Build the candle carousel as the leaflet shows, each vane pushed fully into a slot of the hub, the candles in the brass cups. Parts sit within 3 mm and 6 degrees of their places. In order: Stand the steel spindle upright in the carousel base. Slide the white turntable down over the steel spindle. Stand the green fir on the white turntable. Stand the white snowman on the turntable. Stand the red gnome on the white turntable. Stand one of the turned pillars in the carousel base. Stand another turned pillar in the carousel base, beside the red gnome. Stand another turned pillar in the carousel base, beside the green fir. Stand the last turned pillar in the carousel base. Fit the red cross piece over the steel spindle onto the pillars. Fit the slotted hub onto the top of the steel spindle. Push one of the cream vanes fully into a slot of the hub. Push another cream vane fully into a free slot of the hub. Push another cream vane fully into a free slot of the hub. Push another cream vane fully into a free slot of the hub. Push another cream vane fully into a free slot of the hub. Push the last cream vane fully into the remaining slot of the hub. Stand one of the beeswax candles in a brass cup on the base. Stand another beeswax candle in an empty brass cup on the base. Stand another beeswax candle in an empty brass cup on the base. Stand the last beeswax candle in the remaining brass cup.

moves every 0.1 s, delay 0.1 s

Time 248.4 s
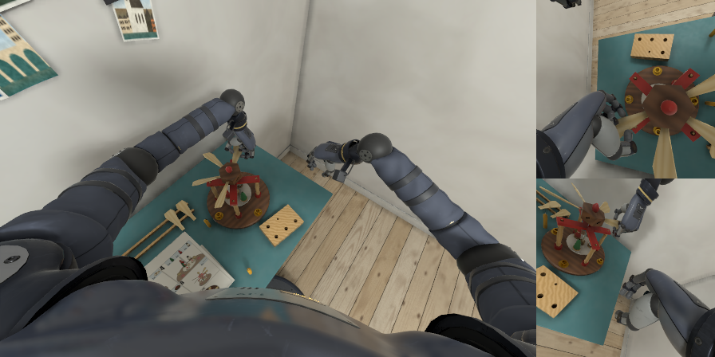C558 R542639345503600505429499570030t515525624i524569625m507570626r491540565l479539560e606604265 L469649369447585501415447508015t517476606i517434608m506457571r490460563l479460557e424592314

hold
L498499499500498500500
L496500500500496500500
L494500501500492500500
L493500501500489499500
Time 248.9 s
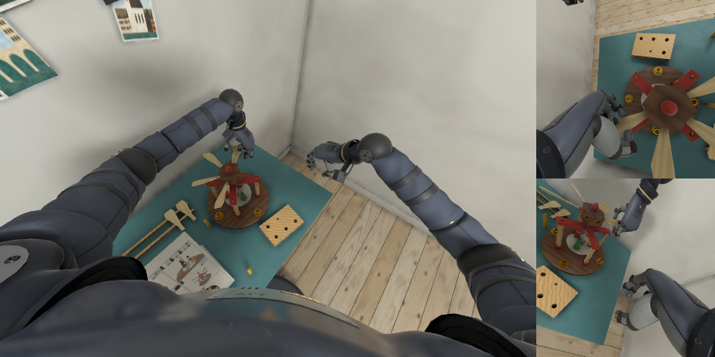C558 R542639345503600505429499570030t515525624i524569625m507570626r491540565l479539560e606604265 L468649369447585499415447504015t517476606i517434608m506457571r490460563l479460557e423592314

L491500501500486500500
L490500501500485500500
L489500500500485500500
L489500499500485500500
L489500498500485500500
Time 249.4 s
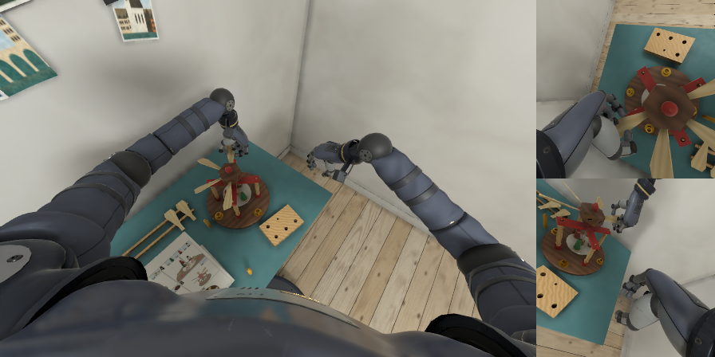C558 R542639345503600505429499570030t515525624i524569625m507570626r491540565l479539560e606604265 L463649369450585485417447481015t517476606i517434608m506457571r490460563l479460557e420593312

L489499498501484500500e488499496
L490500498500484500500
L490500497500485500500
L490500496500485500500
L490500496500485500500
